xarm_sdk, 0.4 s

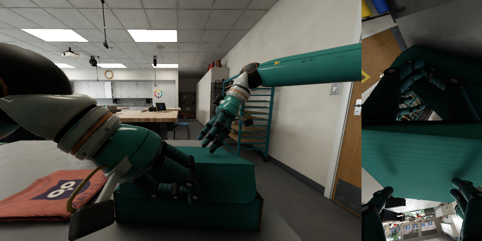R 539 -93 133, -7 60 -80, -99 4 12, 109, tips 0 -64 145, 12 63 147, -12 63 147. L 374 -26 99, 22 -71 -67, 34 70 -63, 0, tips 0 6 145, 12 -3 146, -12 -3 146. Base. Head -3 8. Camera 197 -5 240, 99 -5 -14, -5 -100 0
right.set_servo_cartesian([539.1, -93.2, 133.5, 171.6, 36.4, -97.2])
right.set_gripper_position(737)
right.move_thumb(0.0, -63.6, 145.4)
right.move_index(11.5, 62.8, 146.6)
right.move_middle(-11.5, 62.9, 146.7)
left.set_servo_cartesian([374.5, -26.2, 99.2, -136.5, 23.4, 174.7])
left.set_gripper_position(0)
left.move_thumb(0.0, 5.7, 144.7)
left.move_index(11.5, -2.9, 146.2)
left.move_middle(-11.5, -3.5, 146.0)
base.move(0.0, 0.0, 0.0)
head.move(-3.0, 8.0)

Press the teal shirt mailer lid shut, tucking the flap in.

right.set_servo_cartesian([554.2, -93.7, 128.9, 169.2, 36.8, -101.8])
right.set_gripper_position(738)
right.move_thumb(0.0, -64.1, 145.6)
right.move_index(11.5, 63.6, 146.5)
right.move_middle(-11.5, 62.5, 147.2)
left.set_servo_cartesian([374.8, -26.4, 98.9, -136.5, 23.4, 174.7])
left.set_gripper_position(2)
left.move_thumb(0.0, 3.7, 143.8)
left.move_index(11.5, -1.6, 146.1)
left.move_middle(-11.5, -1.1, 145.2)
base.move(-0.1, 0.0, 0.0)
